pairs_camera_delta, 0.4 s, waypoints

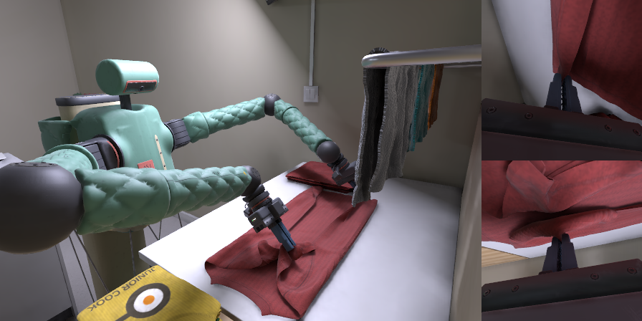R 130 225 718, 56 80 -21, 63 -25 73, 3. L 481 125 1050, 65 76 -4, -46 44 77, 4. Base. Camera 1285, -4 -96 -29

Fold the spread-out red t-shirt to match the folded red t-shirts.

R: position x=+0 y=+1 z=-1 rotation rx=+0.0 ry=+0.0 rz=+0.1 grip=-3 | L: position x=+0 y=+1 z=-1 grip=-3 | base forward=+0 left=+0 turn_left=+0.0
